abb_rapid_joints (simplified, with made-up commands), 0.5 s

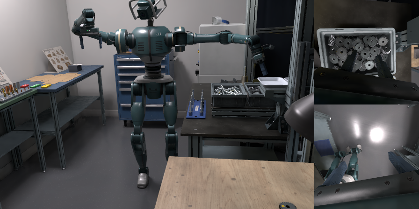R joints -1 108 32 116 -60 107 -144, 309 -368 1227, 0 0 -100, 0 -100 0, 110. L joints 98 85 -99 65 -104 71 52, 421 724 1045, 23 33 -91, 92 -38 9, 49. Torso joints 458. Base. Camera 2158 184 1410, -95 -7 -30, -6 100 -4
T_ROB_R: MoveAbsJ [-1.3,107.7,31.5,116.2,-59.6,107.1,-143.9], v10, fine, tool0;
T_ROB_R: g_MoveTo 110.0;
T_ROB_L: MoveAbsJ [98.0,84.9,-98.6,65.5,-103.7,70.6,51.7], v10, fine, tool0;
T_ROB_L: g_MoveTo 49.2;
Set_torso [457.9];
Set_base [0.0,0.0,0.0];

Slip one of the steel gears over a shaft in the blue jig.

T_ROB_L: MoveAbsJ [82.4,70.0,-100.9,40.4,-93.9,51.2,60.8], v300, fine, tool0;
Set_base [0.2,-0.2,0.0];
